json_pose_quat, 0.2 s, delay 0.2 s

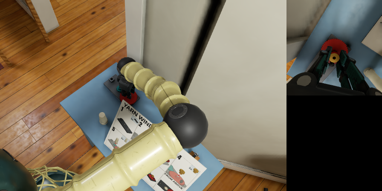R 731 -68 73, 0 0 -100, -99 -17 0, 24. Camera 298 -434 1167, 38 24 -89, 59 -80 4
{"arm": {"position": [0.731, -0.068, 0.073], "rotation": [0.002, -0.765, 0.644, -0.001], "gripper": 0.024}}

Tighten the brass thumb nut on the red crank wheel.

{"arm": {"position": [0.732, -0.067, 0.073], "rotation": [0.003, -0.442, 0.897, -0.001], "gripper": 0.012}}
